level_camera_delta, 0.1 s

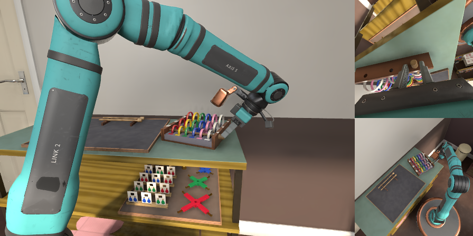R 181 258 702, -54 79 28, -46 0 -89, 29. Camera 314, -1 27 96, 100 3 0

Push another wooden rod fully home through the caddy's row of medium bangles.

R520446492500499500500
